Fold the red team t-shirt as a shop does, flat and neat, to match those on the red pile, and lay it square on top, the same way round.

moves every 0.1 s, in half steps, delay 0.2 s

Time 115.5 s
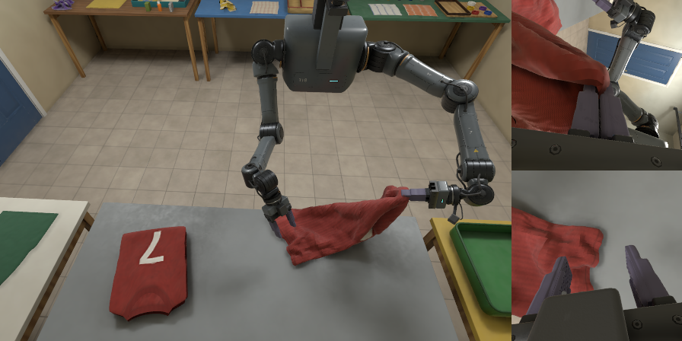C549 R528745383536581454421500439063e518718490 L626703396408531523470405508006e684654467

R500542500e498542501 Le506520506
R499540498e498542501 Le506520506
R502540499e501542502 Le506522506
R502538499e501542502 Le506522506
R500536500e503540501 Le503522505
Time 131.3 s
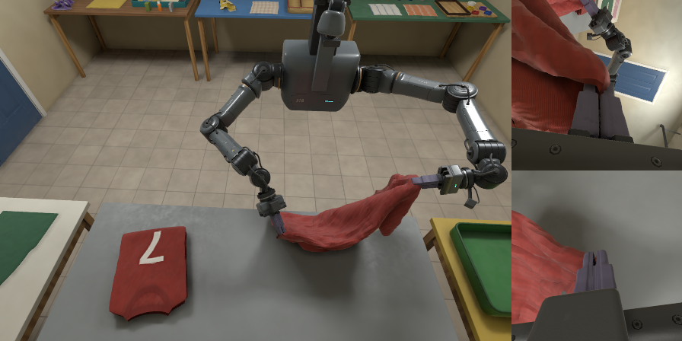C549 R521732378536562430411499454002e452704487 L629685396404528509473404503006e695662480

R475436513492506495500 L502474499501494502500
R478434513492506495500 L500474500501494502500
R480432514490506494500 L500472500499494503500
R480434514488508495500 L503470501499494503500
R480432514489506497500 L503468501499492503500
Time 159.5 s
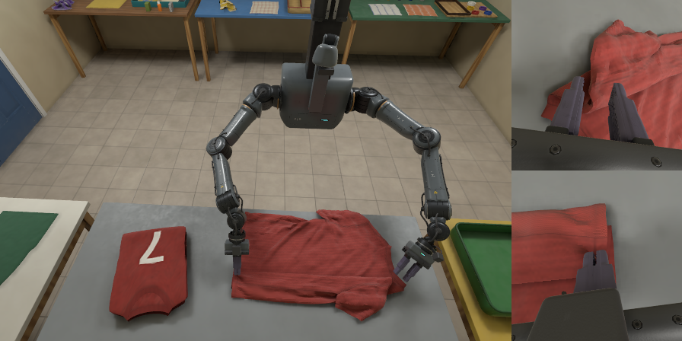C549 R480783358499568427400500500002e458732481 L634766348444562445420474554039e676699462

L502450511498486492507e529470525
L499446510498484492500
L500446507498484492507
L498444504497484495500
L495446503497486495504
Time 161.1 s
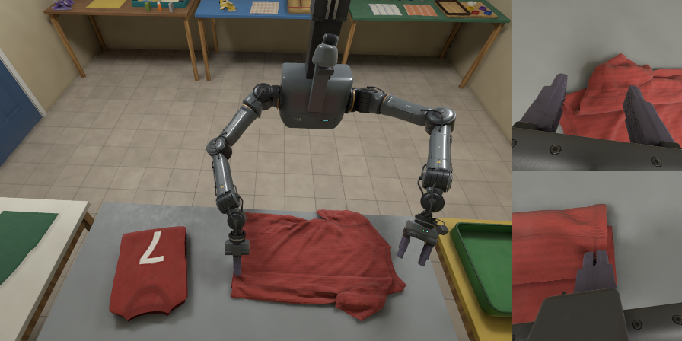C549 R480783358499568427400500500002e458732481 L634741352466564431407486533064e683684470

R530500484500496500500 L534500510500494500500 B500500489
R536500483500494500500e523492480 L538500512500494500500 B500500486
R544500481500494500500 L541500515500494500500 B500500484
R547498477500494500500 L547500516500494500500 B500500482
R552502478500492500500 L555500518500492500500 B500500481
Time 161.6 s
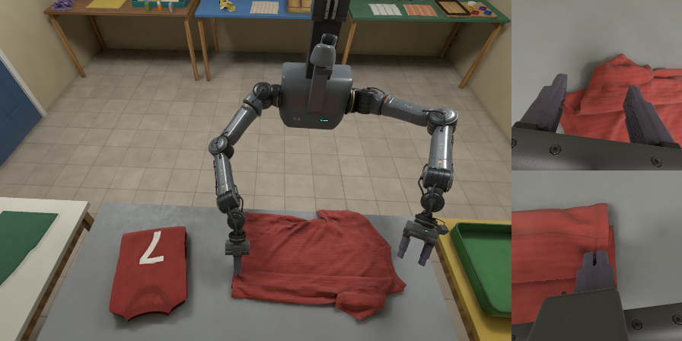C549 R480783357500568427400500500002e461731482 L634741352466564431407486533064e685684469

R556500476500492500500 L558500519500492500500 B500500479
R557500475500492500500 L557500522500492500500e530498531 B500500478
R559498474500492500500 L559500521500492500500 B500500478
R561500473500492500500 L561500520500490500500 B500500478
R561500473500492500500 L562500522502490499500 B500500478
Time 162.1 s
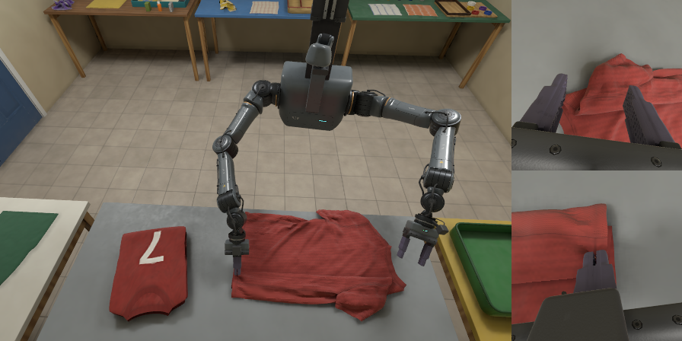C549 R480783358500568427400500500002e466730483 L634741352466564431407486533064e688685468

R559500474500490500500 L559500521500492500500 B500500478
R557500475500492500500 L558500519500492500500 B500500478
R556500476500492500500 L556500520500492500500 B500500479
R551500477500492500500 L551500519500492500500 B500500481
R545500478500494500500 L547502516500492500500 B500500482
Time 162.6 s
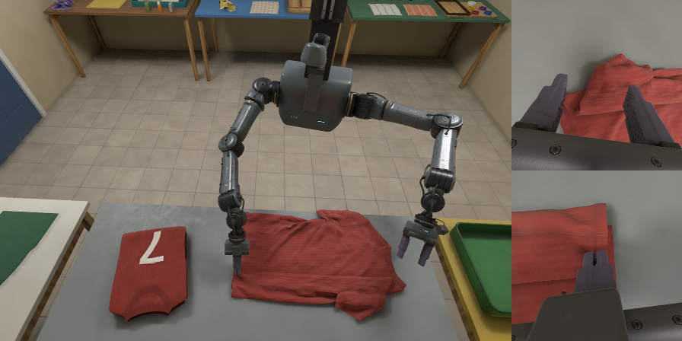C549 R480783358500568427400500500002e474728484 L633741351466564431407486533064e690688467

R542500480500494500500 L542500512500494500500 B500500484
R535500484 L538500512500496500500 B500500486
R530500487501496502500 L532500511500496500500 B500500489
R524500490 L524500509500496500500 B500500491
R516500493500498500500 L516500504 B500500493
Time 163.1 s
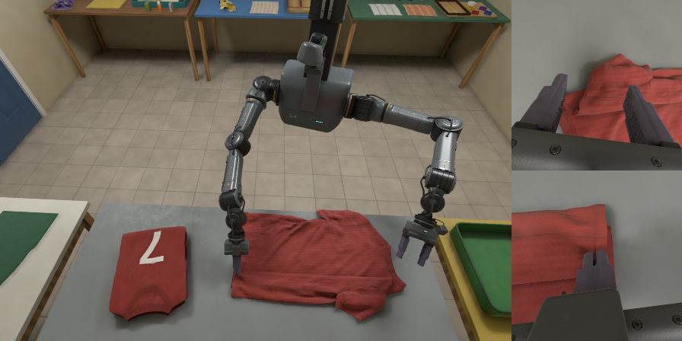C549 R479783358500568427400500500002e481725483 L633741351466564431407486533064e691692466

R509500495 L508500502 B500500496
L504500502
R502500499 L501500502500498500500
hold
hold
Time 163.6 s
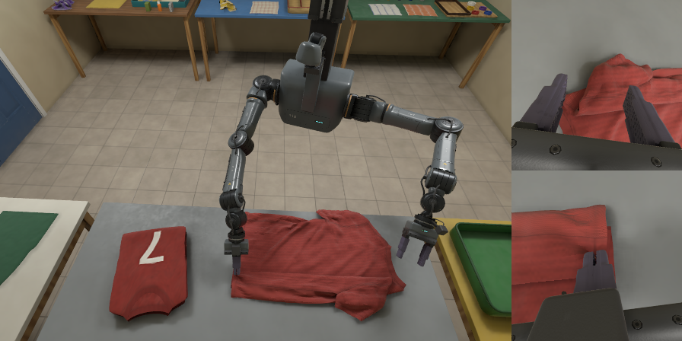C549 R479783358499568427400500501002e484724483 L633741351466564431407486533064e692693466

L499502498
R500500500 L490508492502498499500
L481514483501496497500e482502478
L469522474501496497500
L461532470502494496503
L456532466503494493500
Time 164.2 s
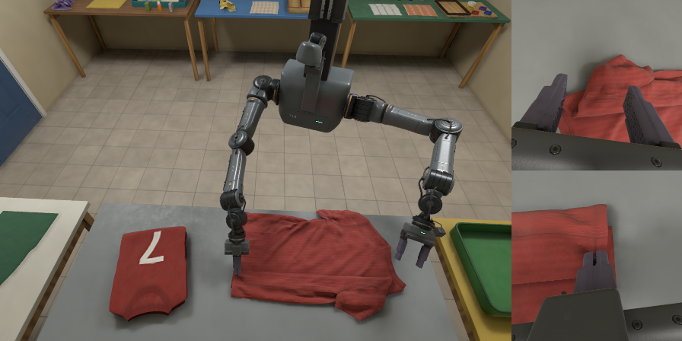C549 R480783358499568427400500501002e484725483 L630743349468565431406487531064e688692461

L458534465503492493500
L458534465501492495500
L459534466501494495504
L459534466502494496500
L459532466502492496500
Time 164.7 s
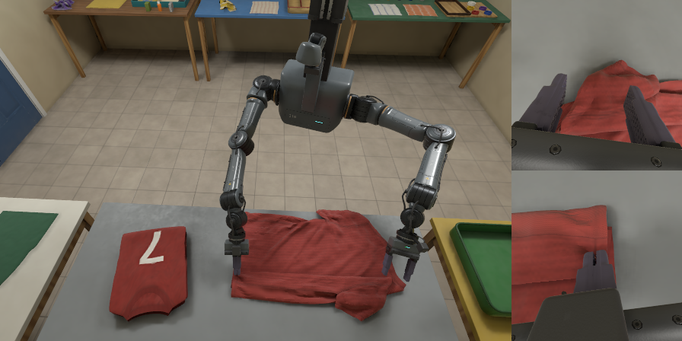C549 R480783358499568427400500501002e484725483 L618753339476568431404492525068e673691449

L458532465503492493500
L458532465503494493500
L457534467501494495503
L459534466501492495500
L459534466502492496500
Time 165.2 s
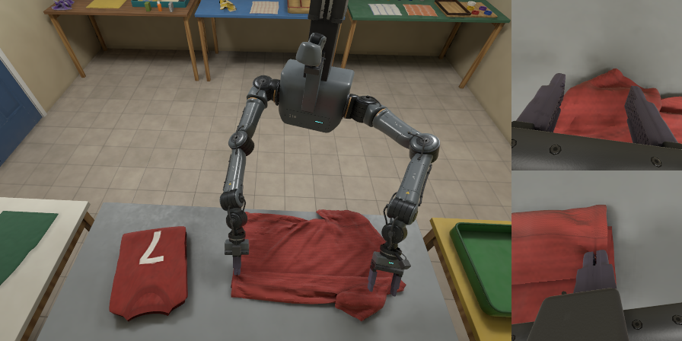C549 R479783358499568427400500501002e484725483 L607762329484571432402496519071e654694439

L459532466502494496500
L466526474501494495500
L475518482
hold
L501502497
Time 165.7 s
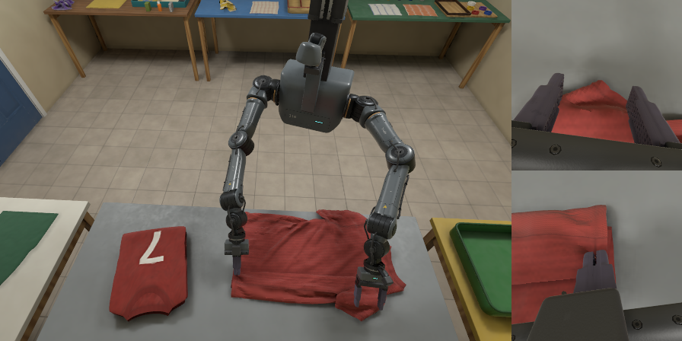C549 R479783358499568427400500501002e484725483 L596770321491573432401500512071e633701433

hold
hold
hold
L498508497
L499518494502500499500
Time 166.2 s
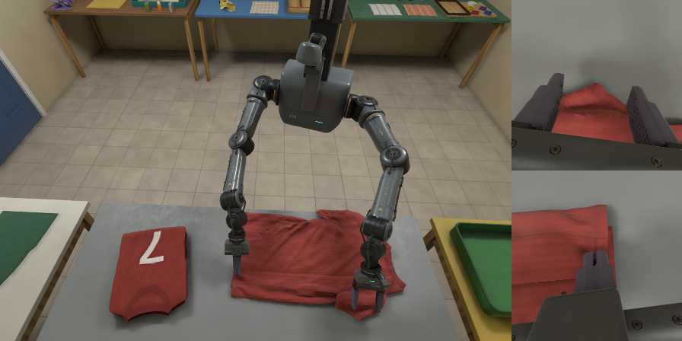C549 R479783358499568427400500501002e484725483 L595771321491573432401500512071e632701433

L497528490
L493532488
L494530490
L498522492
L500510496
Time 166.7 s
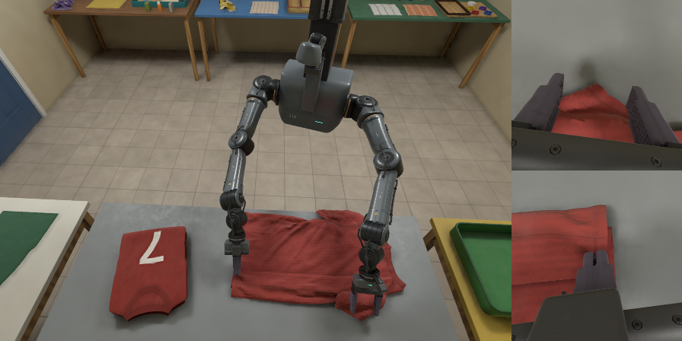C549 R479783358499568427400500501002e484725483 L594778318492574433401500512071e625708433

hold
hold
hold
hold
L500504500
L500508500
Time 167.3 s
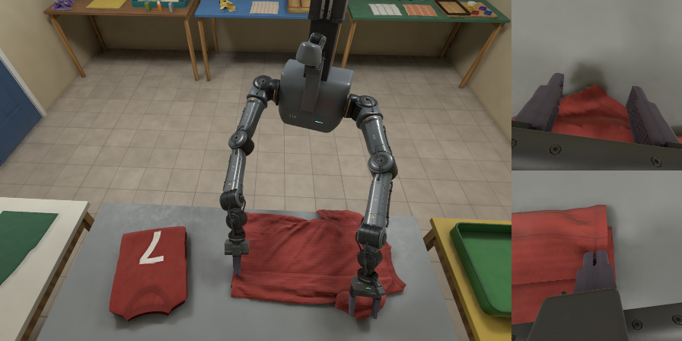C549 R479783358499568427400500501002e484725483 L594780317492573433401500512071e624709433

L500512500
L499510498
L499510498
L500512500
L502512499500498500500
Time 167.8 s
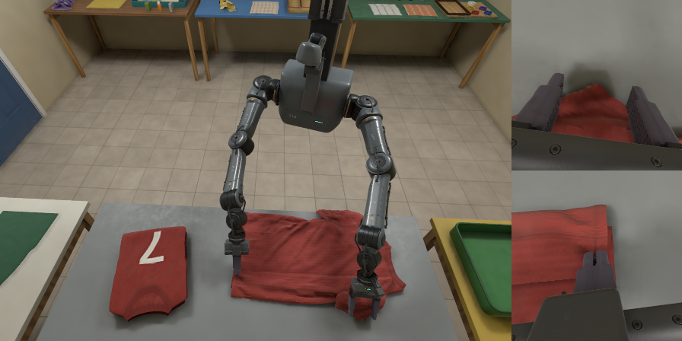C549 R479783358499568427400500501002e484725483 L594782317492573433401500512071e622711433

L502510499
L500510500
L500512500
L500512500
L500512500
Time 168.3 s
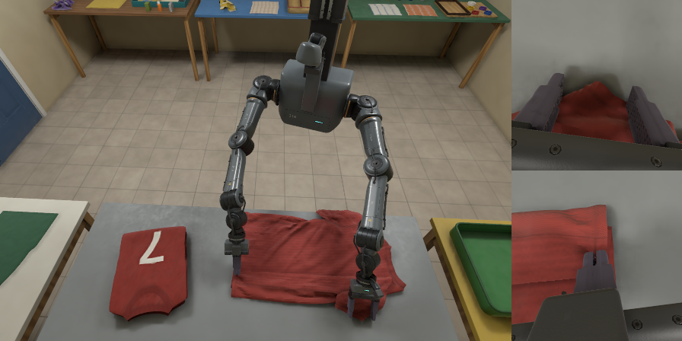C549 R480783358499568427400500501002e484725483 L594785317492573433401500511071e620714434

L500512500
L501500502
hold
hold
hold
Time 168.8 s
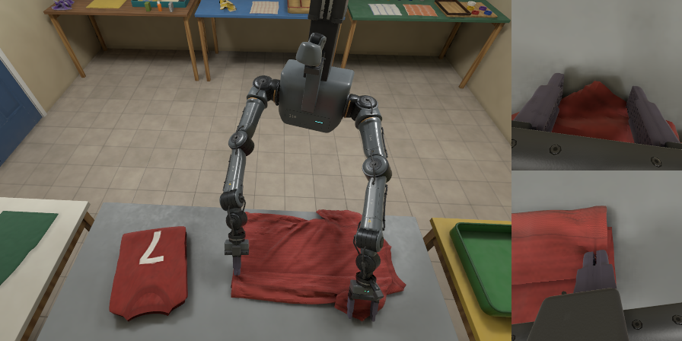C549 R480783358499568427400500501002e484725483 L594786317492573433401500512071e620715434

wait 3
L500502500
L499504498
L499504498
L499506498500500500490
L500506500500500500490
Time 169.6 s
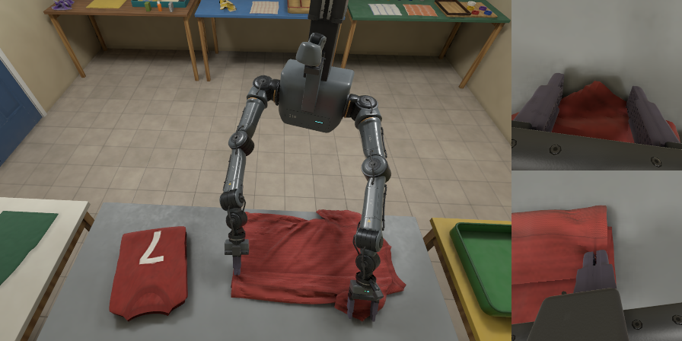C549 R480783358499568427400500501002e484725483 L594786316492573432401500511071e618715434

L498506501499500498490
hold
L499506503
L502508503
L501508502502500499492
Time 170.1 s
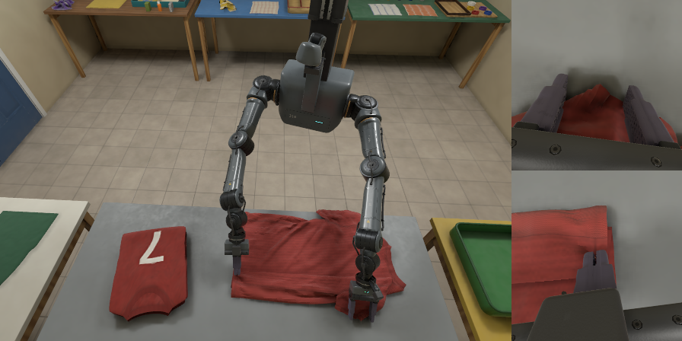C549 R479783358499568427400500501002e484725483 L594786316492573432401500511061e618716434

hold
hold
hold
hold
L502508503
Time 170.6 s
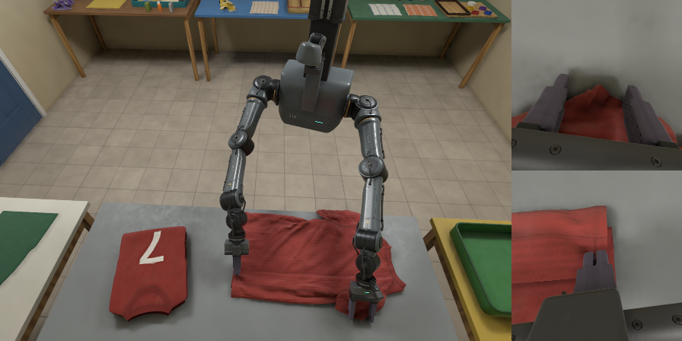C549 R480783358499568427400500501002e484725483 L594786316492573432401499511059e617716434

L502510503501500497490
L502510503501500497490
hold
hold
L504510502502500499491
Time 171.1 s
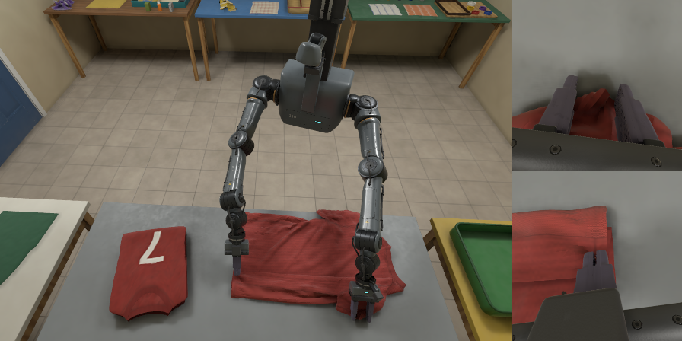C549 R479783357499568427400500501002e484725483 L594786315492573432401499512044e616717434

hold
L501508506501500497500
L501510506
L504510502
hold
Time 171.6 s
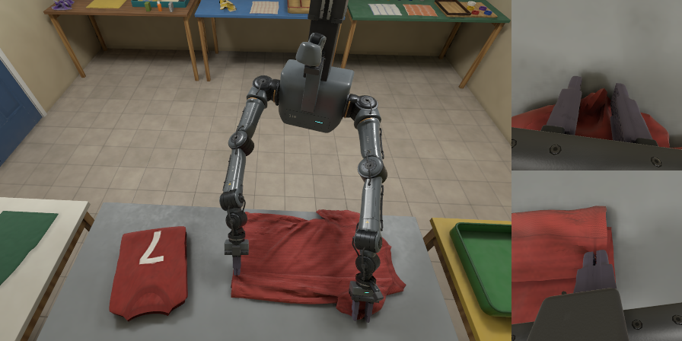C549 R479783357499568427400500501002e484725483 L594786315492573432401499512035e616717434

L500510504502500499490
L501510506
L503510505501500497500
L503510505
L501510506502500499492
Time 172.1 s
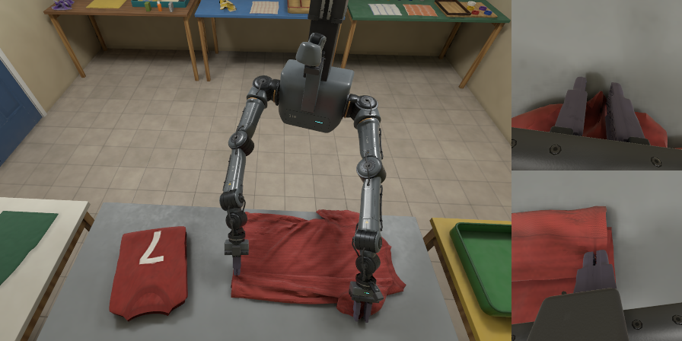C549 R480783357499568427400500501002e484725483 L594786315492573432401499512025e615717435

hold
hold
hold
L503512505501500497491
hold
hold
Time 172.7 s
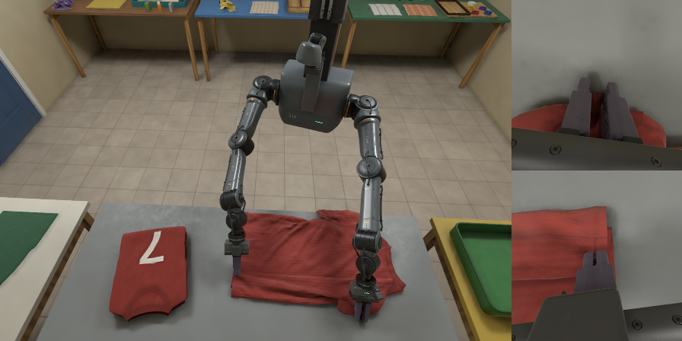C549 R479783357499568427400500501002e484725483 L594786315492573432401499512008e615717435

hold
L503510505502500499495
hold
L503512505
hold
hold
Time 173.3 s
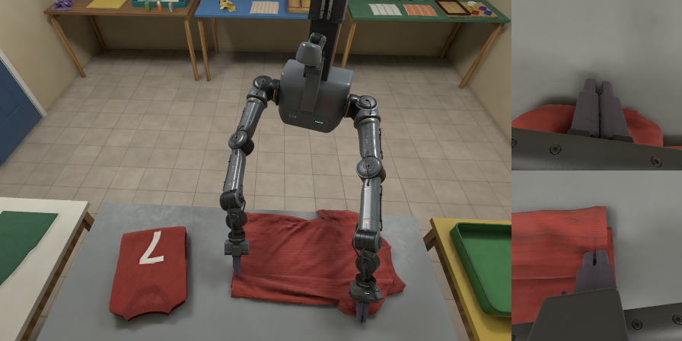C549 R479783357499568427400500501002e484725483 L594786315492573432401499512006e615718435

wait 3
L506500506
L506488506
L507470503497500499500
L509454499496500500500
L510446497496502500500
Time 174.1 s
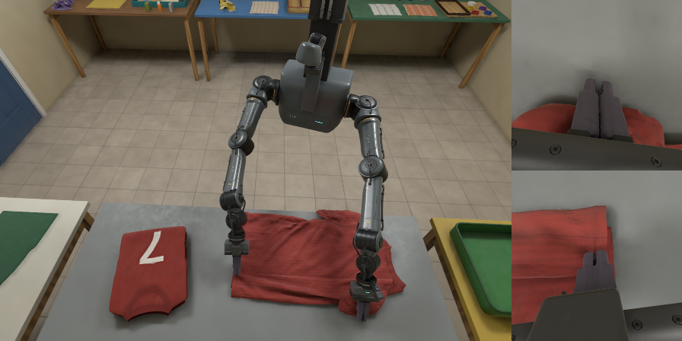C549 R480783358499568427400500501002e484725483 L595784316492573432401500512006e620713434

L508450498
L507452500496500500500
L507452500
L510452501496500500500
L508450502494500501500
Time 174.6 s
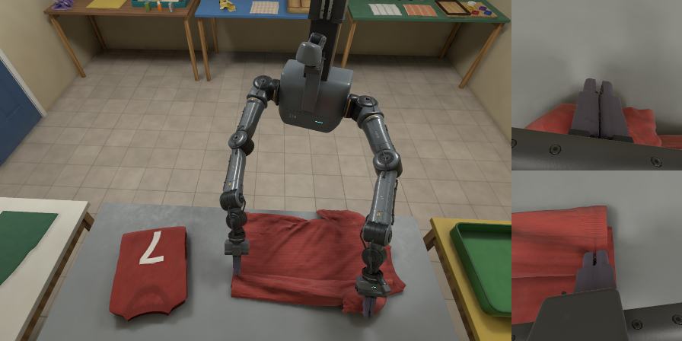C549 R479783358499568427400500501002e484724483 L597770316492570429401501512006e630703433

L509450504494500501500
L509452504496500500500
L510452506496500500500
L511452507496500500500
L514452508496500500500
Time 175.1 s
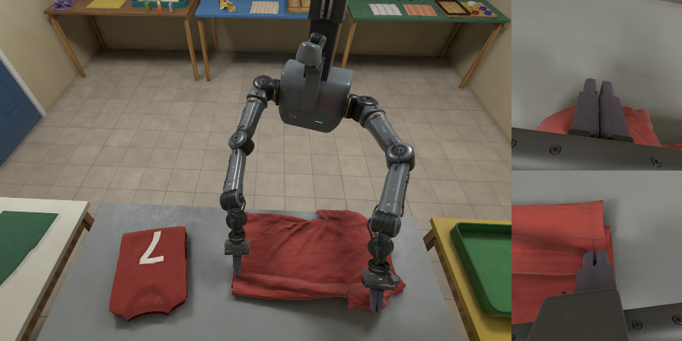C549 R480783358500568427400500501002e484725483 L599756316491566426401501512006e639695435

L511454507494500501500
L509462507
L508474505497500499500
L505484501
hold
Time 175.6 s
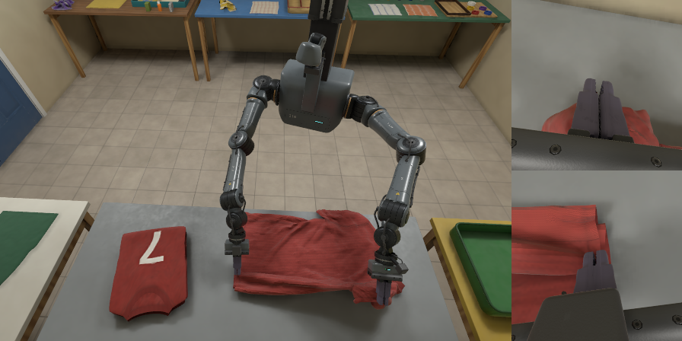C549 R480783358500568427400500500002e484725483 L601745319491563423401500512006e646690437

hold
hold
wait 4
L501504506498500501500
L499506517
L496508528496500500500
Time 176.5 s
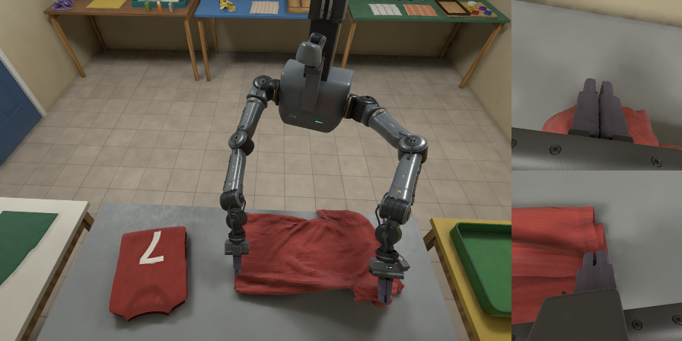C549 R480783358500568427400500500002e484725483 L601744320491562422401500512006e647690437

L494512536494500501500e535494512
L495514538494500501500
L496516537494500501500
L496516537494500501500
L499518538496500500500
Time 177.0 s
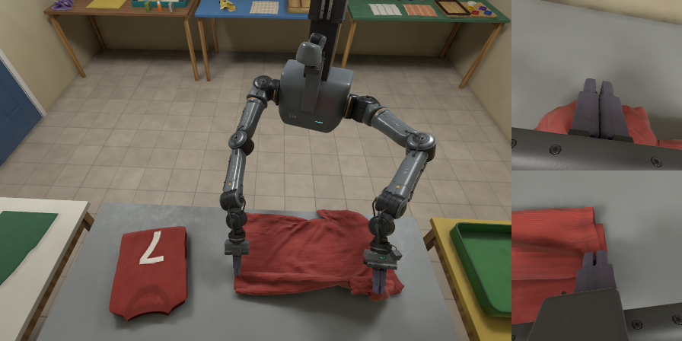C549 R480783358500568427400500501002e484725483 L600747329490558419401500512006e656689440

L499520538496500500500
L499520538496500500500
L499520538496500500500
L501522537496500500500
L501522537
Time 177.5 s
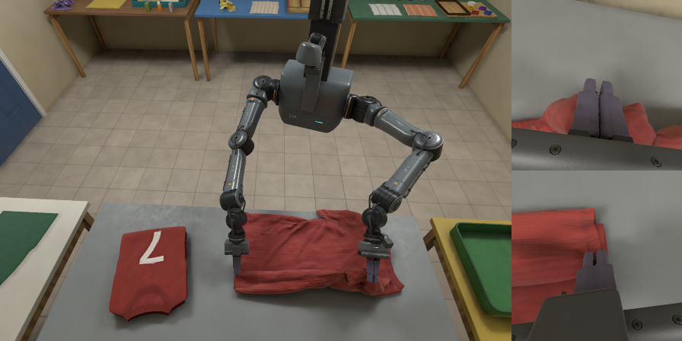C549 R479783358499568427400500501002e484725483 L600752340490554416401500512006e664692443

L501522537496500500500
L502524534496500500500
L502524534496502500500
L501524532
L501526532498500501500
